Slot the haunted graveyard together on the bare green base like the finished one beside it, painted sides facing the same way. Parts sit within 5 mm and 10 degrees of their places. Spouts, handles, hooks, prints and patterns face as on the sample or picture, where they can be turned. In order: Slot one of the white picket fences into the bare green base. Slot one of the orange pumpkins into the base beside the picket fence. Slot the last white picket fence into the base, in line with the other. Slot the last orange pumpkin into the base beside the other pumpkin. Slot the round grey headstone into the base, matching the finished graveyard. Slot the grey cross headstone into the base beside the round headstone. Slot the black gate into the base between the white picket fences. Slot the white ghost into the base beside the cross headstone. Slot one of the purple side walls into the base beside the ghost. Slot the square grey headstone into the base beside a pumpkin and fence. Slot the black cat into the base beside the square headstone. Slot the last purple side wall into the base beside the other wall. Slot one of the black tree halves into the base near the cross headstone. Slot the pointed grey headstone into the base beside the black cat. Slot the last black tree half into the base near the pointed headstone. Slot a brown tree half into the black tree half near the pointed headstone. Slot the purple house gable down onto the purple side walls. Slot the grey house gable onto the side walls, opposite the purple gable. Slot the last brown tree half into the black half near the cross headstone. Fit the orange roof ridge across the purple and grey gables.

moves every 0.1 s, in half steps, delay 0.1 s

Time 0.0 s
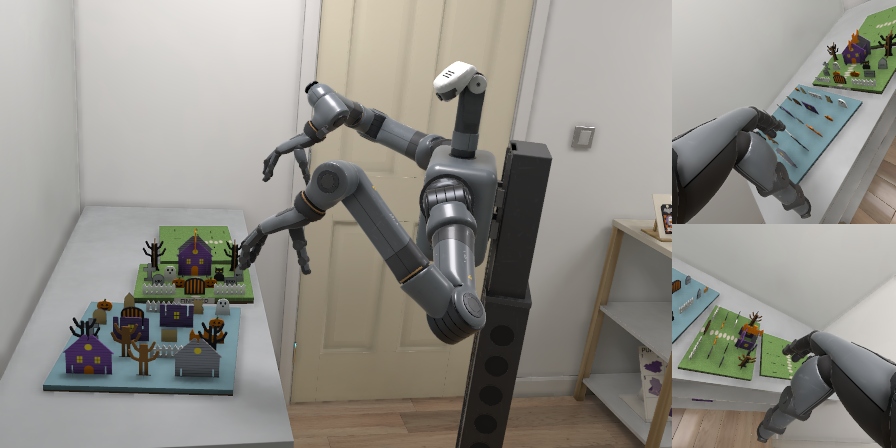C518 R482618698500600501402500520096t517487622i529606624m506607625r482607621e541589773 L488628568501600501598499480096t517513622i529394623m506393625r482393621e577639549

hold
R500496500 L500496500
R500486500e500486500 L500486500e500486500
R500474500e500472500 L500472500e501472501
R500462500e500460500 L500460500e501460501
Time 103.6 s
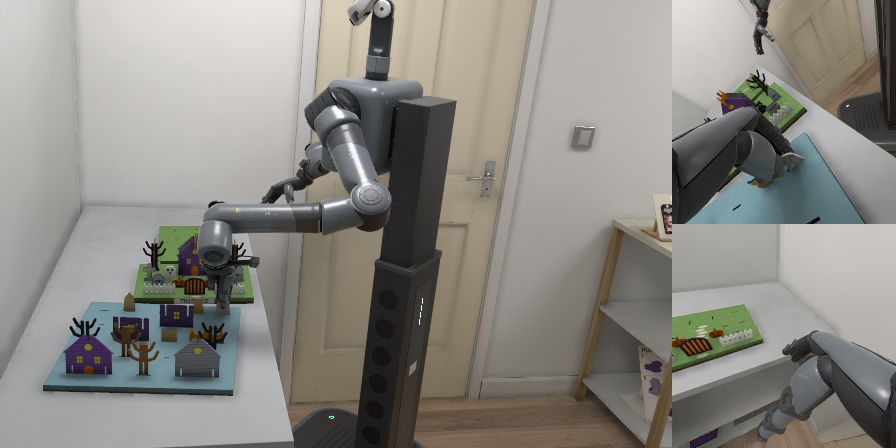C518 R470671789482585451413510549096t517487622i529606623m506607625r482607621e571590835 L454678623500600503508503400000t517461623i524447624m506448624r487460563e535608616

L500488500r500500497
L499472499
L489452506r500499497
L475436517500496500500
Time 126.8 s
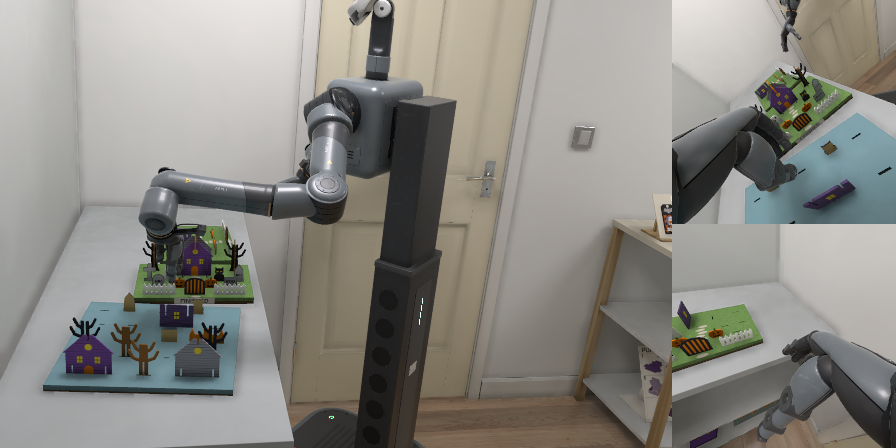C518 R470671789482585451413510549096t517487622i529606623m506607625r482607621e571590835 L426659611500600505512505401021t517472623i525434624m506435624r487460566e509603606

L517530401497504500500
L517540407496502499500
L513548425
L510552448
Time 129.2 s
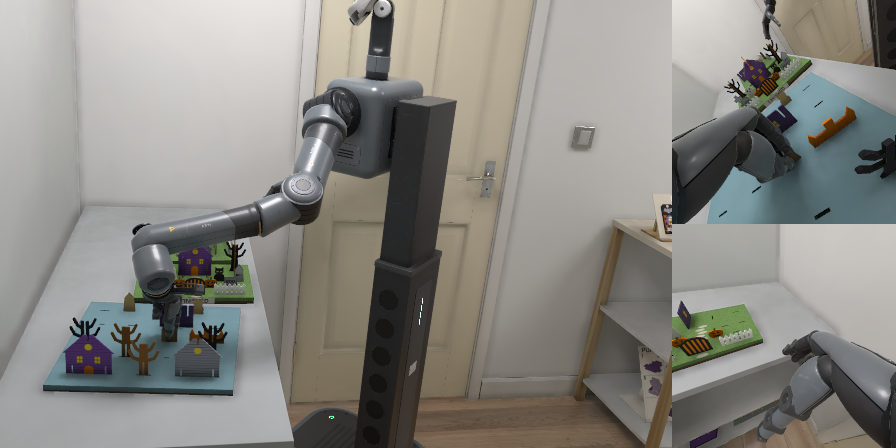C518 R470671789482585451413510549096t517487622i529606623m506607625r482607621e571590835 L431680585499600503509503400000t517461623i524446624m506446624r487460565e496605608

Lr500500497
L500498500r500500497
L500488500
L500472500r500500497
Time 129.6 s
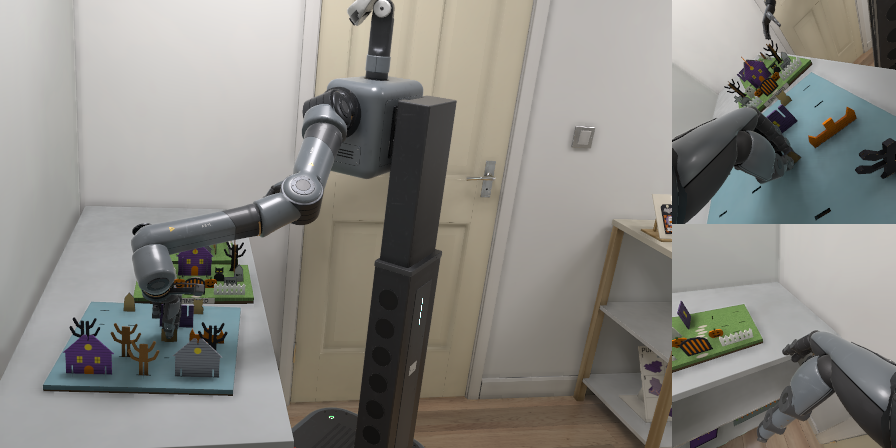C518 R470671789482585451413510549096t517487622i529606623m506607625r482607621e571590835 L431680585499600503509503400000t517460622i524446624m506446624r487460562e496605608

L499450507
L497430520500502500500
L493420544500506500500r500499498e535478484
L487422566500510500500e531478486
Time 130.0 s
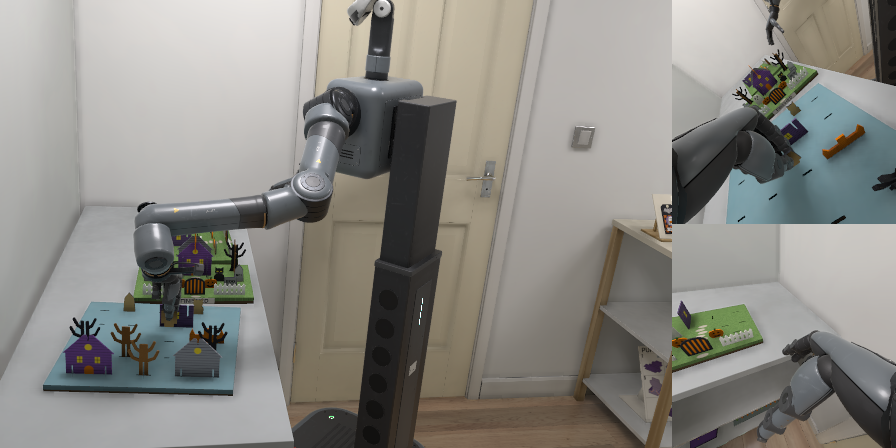C518 R470671788482585451413510549096t517487622i529606623m506607625r482607621e571590835 L430668588499600502507502400000t517460622i524446624m506447624r487460559e501602606

L482434583501516499500
L479448595501522499500t504475488r500499499
L476460600501524499500
L476468603503524500500
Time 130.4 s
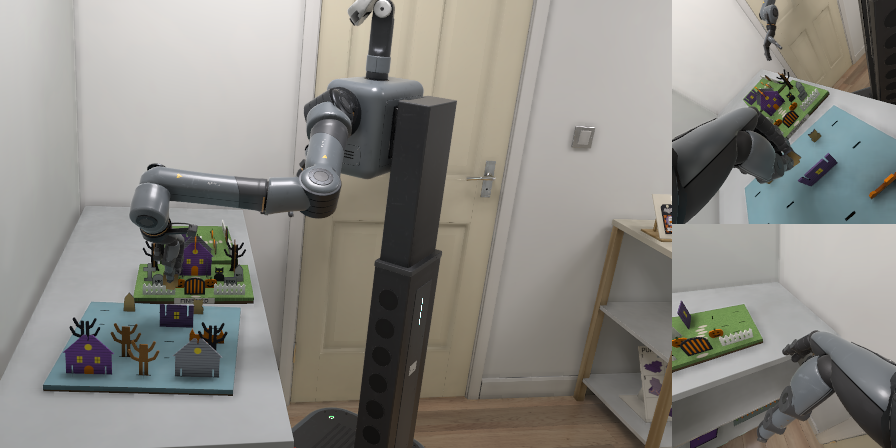C518 R470671789482585451413510549096t517487622i529606623m506607625r482607621e571590835 L427655604500600502496502400000t517460622i524446624m506447624r487458558e505599604

L477472605503526500500
L477476605501526501500
L476482606500526500500
L477484608501526499500
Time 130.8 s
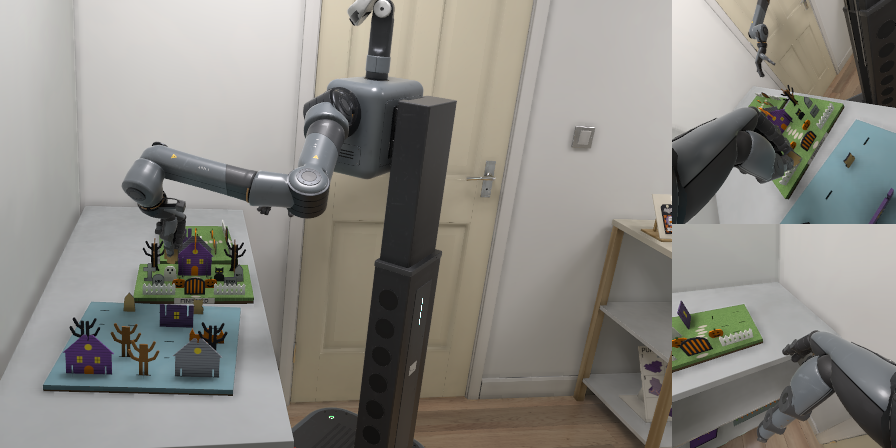C518 R470671789482585451413510549096t517487622i529606623m506607625r482607621e571590835 L421649630500600503475503403000t517460622i524446624m506447624r487458557e499599605

L480486608503526500500e445498510
L482488609503526500500
L485492609501526501500
L487494609501526501500
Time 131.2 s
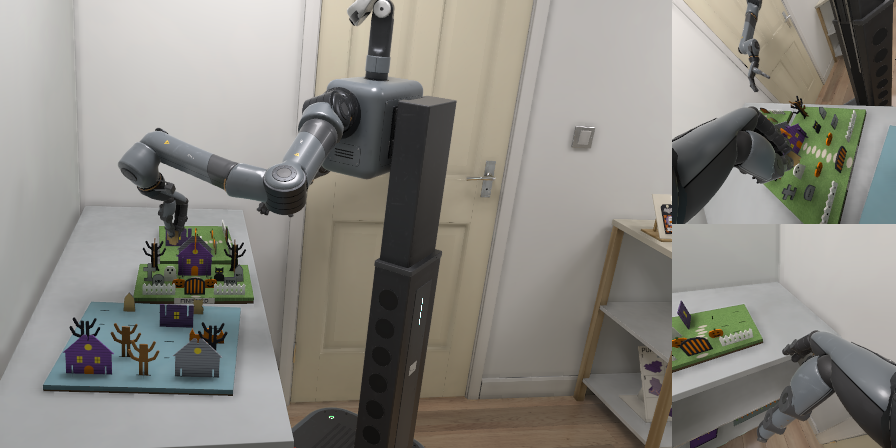C518 R470671789482585451413510549096t517487622i529606623m506607625r482607621e571590835 L416646653502600503456504410000t517460622i524446624m506447624r487458557e487599607

L490498609501526499500
L490500609501526499500
L493504609501526501500
L497508610501526501500
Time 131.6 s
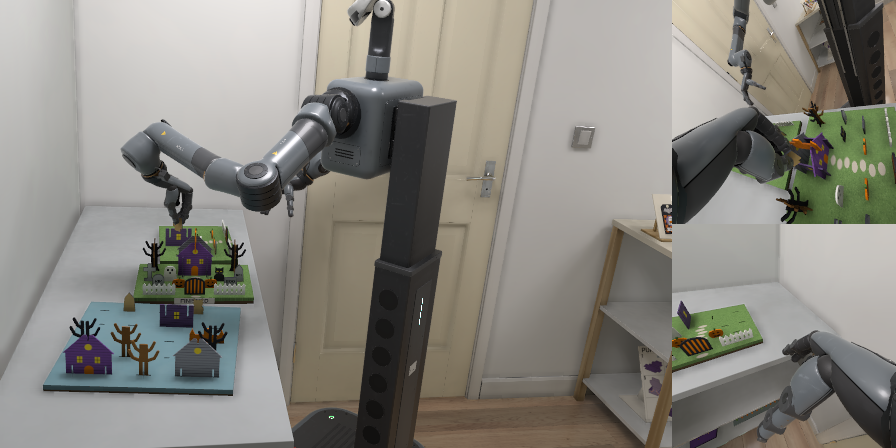C518 R470671789482585451414510549096t517487622i529606623m506607625r482607621e571590835 L414646677503600503439504421000t517460622i524446624m506447624r487458557e472601614

L500510610503526500500
L503512610503526500500
L506516610503526500500
L507518609503526500500
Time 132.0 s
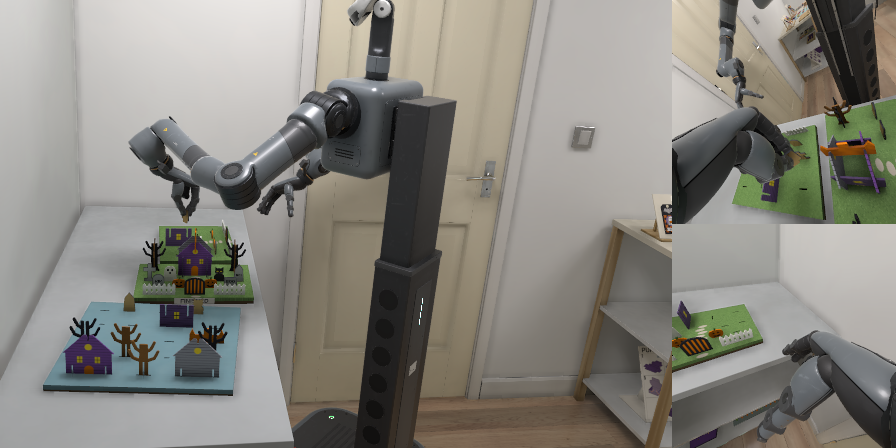C518 R470671789482585451413510549096t517487622i529606623m506607625r482607621e571590835 L414649702504600503424505435000t517460622i524446624m506447624r487458557e458606628

L509520607500526500500
L511524607500526500500
L513524606501526501500
L513524606503526500500
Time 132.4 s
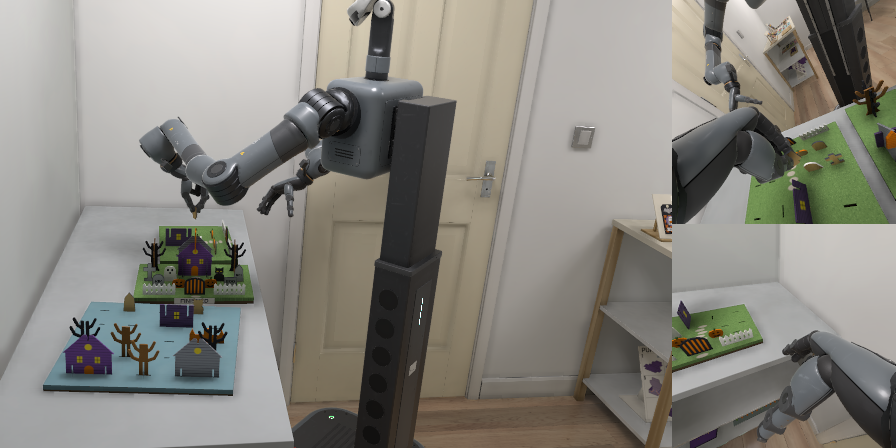C518 R470671789482585451414510549096t517487622i529606623m506607625r482607621e571590835 L416654725505600502413505452000t517460622i524446624m506447624r487458557e448610647

L513526606503524500500
L513532606500524500500
L511540602500522500500
L511548596501520501500
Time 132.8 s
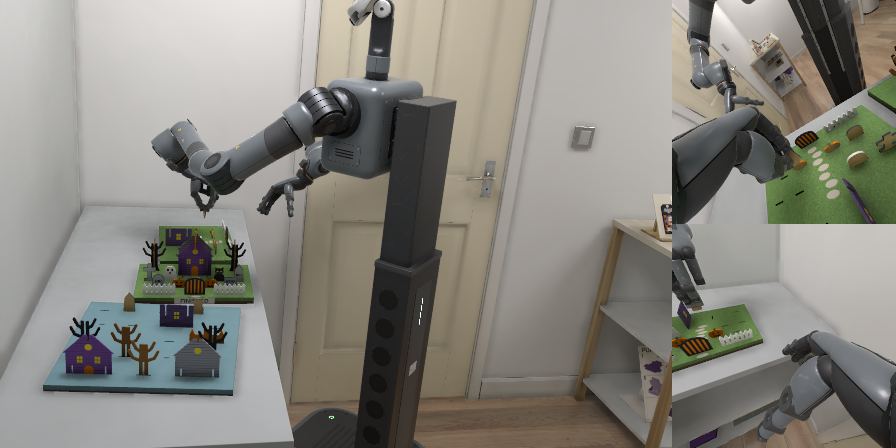C518 R470671789482585451413510549096t517487622i529606623m506607625r482607621e571590835 L418660748506600501405506469000t517460622i524446624m506447624r487458557e443610670

L509556576501514501500
L506558554501506501500
L504548527
L501532510
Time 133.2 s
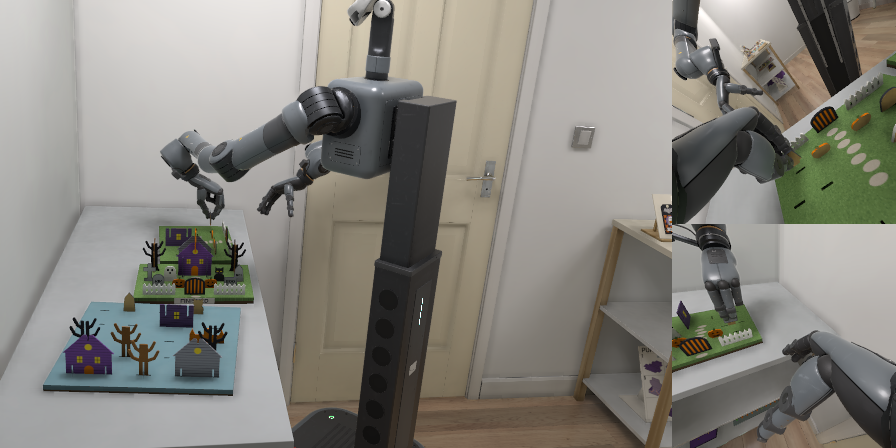C518 R470671789482585451414510549096t517487622i529606623m506607625r482607621e571590835 L420672763506600501403506478000t517460622i524446624m506447624r487458557e444608692

L500518500
hold
hold
hold
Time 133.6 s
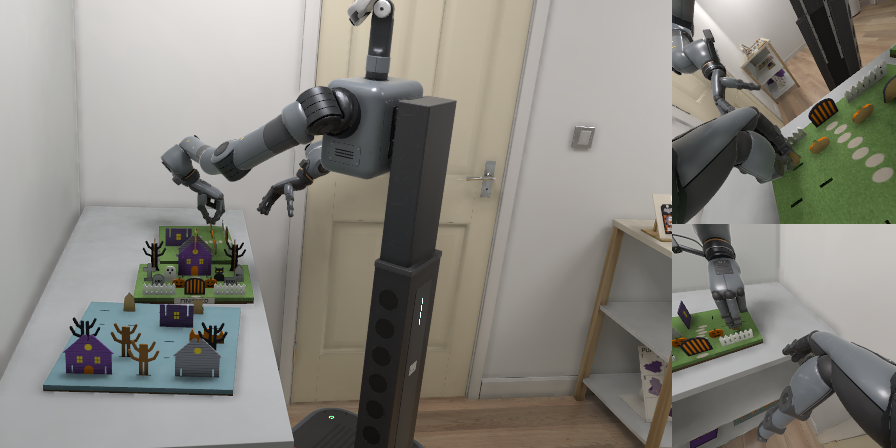C518 R470671789482585451413510549096t517487622i529606623m506607625r482607621e571590835 L420675764506600502403506477000t517460622i524446624m506447624r487458557e445608695

L499502499
L499506499501496499500
L499508499
L500508500
L500508500
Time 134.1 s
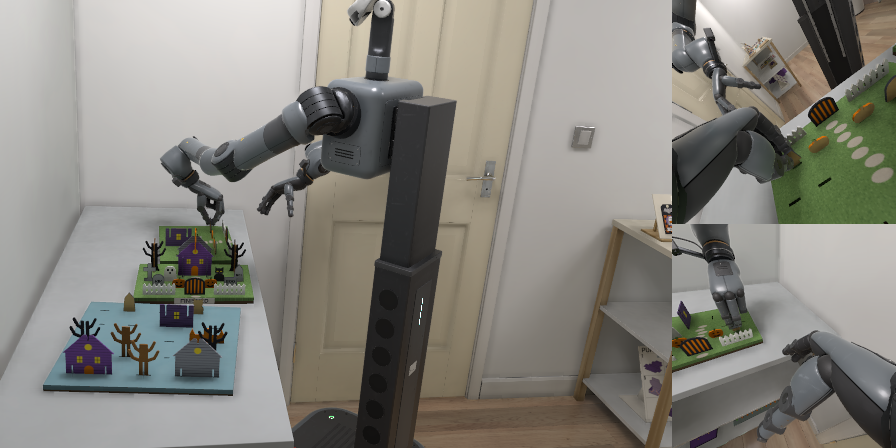C518 R470671789482585451413510549096t517487622i529606623m506607625r482607621e571590835 L420676764506600502403506476000t517460622i524446624m506447624r487458557e445608694

L500510500
L500512500
L500512500
L500514500
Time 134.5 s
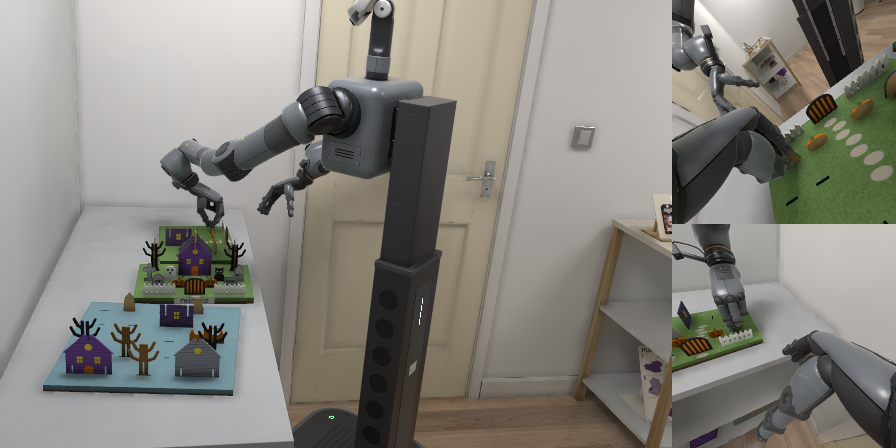C518 R470671789482585451413510549096t517487622i529606623m506607625r482607621e571590835 L420678764506600502403506476000t517460622i524446624m506447624r487458557e445608696

L500514500
L500510500
hold
hold
Lt502487495i499508497m500506497
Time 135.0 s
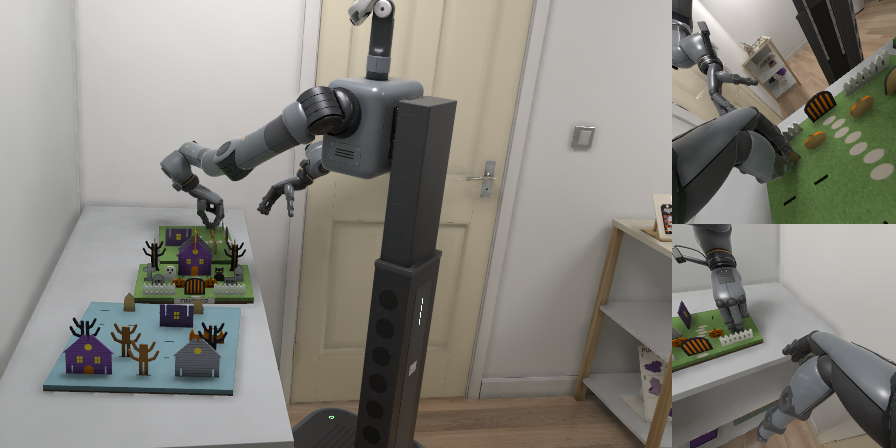C518 R470671789482585451413510549096t517487622i529606623m506607625r482607621e571590835 L420680764506600502403506476000t517460622i524447624m506447623r487458557e446608697

L499504499t501500500i500501500m500501500
Lt500501500i500499500m500499500
L499502499t500501500i500498500m500498500
Lt500501500i500498500m500498500
L500496500t500502500i500497500m500497500
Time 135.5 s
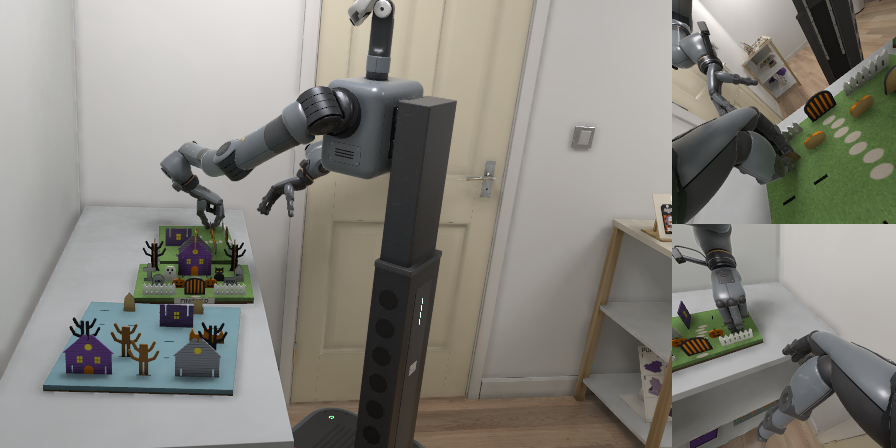C518 R470671789482585451413510549096t517487622i529606623m506607625r482607621e571590835 L420680764506600502403506476001t517462623i524445625m506445624r487458557e446608697

L501486499t500509500i501490500m500491500r500501503
L500472497i501491500r500502506
L501454487r500502506
L506438475500496500500t500503501m500497501r500501506
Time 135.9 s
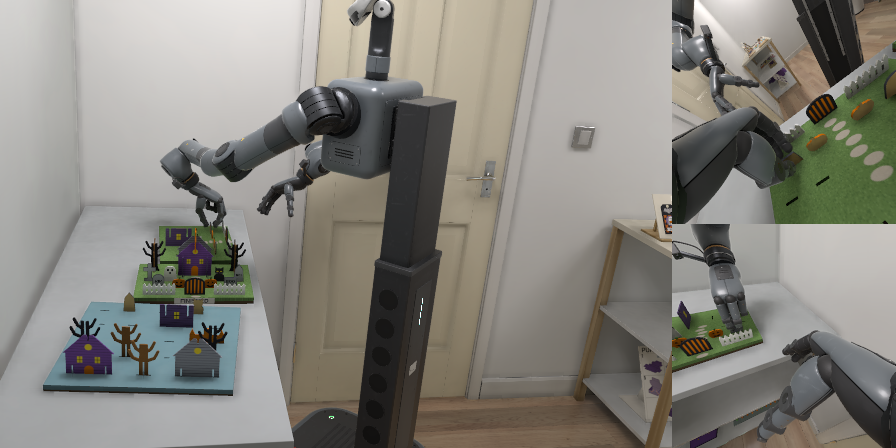C518 R470671789482585451413510549096t517487622i529606623m506607625r482607621e571590835 L420677764506600502403506476015t517469623i525436625m506437624r487459560e445608695

L508434446500488500500
L513440419500482500500r500500503
L515450402499476499500
L517458398499470499500
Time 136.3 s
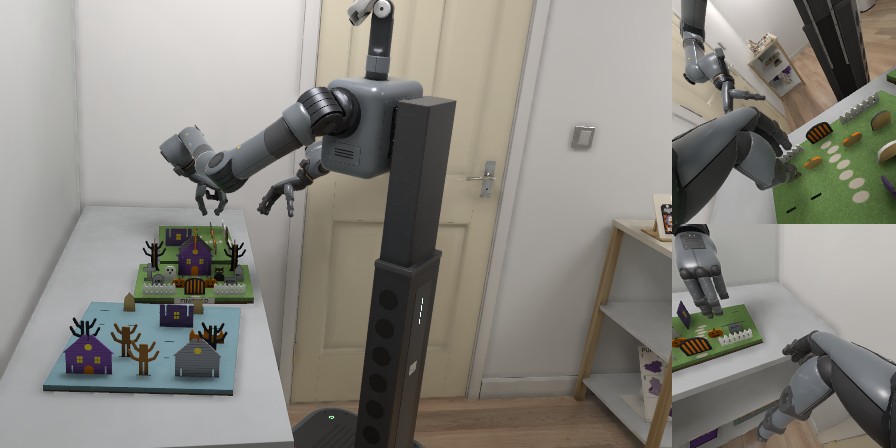C518 R470671789482585451413511549096t517487622i529606623m506607625r482607621e571590835 L421665756505600503405506470021t517472624i525434625m506435625r487460566e444612676

L517464398499468499500e530504374
L517466398499470499500
L518470397499470499500
L517474395499468499500
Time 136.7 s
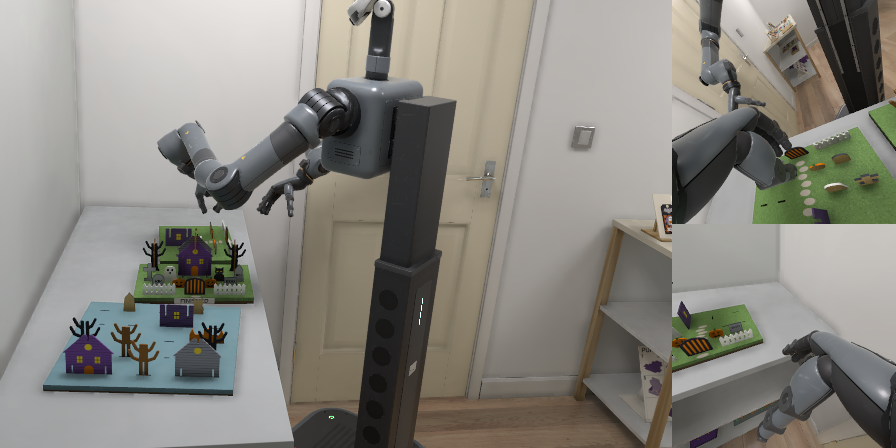C518 R470671789482585451413510549096t517487622i529606623m506607625r482607621e571590835 L425655731504600503415505448021t517472624i525434625m506434625r487460567e451614649

L515476394500468500500
L515480394500468500500
L517486393499468499500
L515490394499468499500
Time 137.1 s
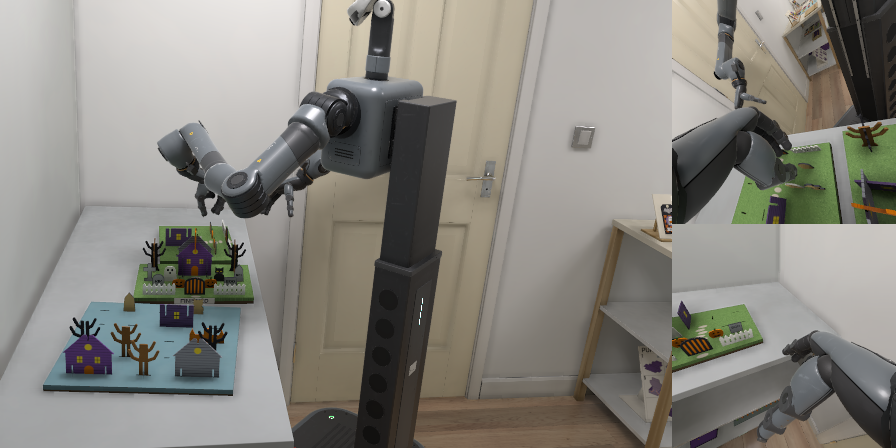C518 R470671789482585451413510549096t517487622i529606623m506607625r482607621e571590835 L429650708503600504430505429021t517472624i525434625m506434625r487460567e465609625

L515494394499468499500
L514498393499468499500e598484448
L514502393499468499500
L513506391499468499500
